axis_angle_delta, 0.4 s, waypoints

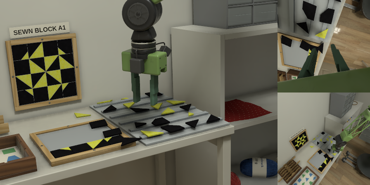R 768 138 116, 4 -3 -100, -100 5 -4, 42. Base. Camera 241 1071 442, 49 -83 -27, -87 -49 -5

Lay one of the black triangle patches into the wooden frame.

position: 3.8 3.7 -6.8; rotation: 0.04 -0.06 -1.00 21.0
base: 0.0 0.0 0.0
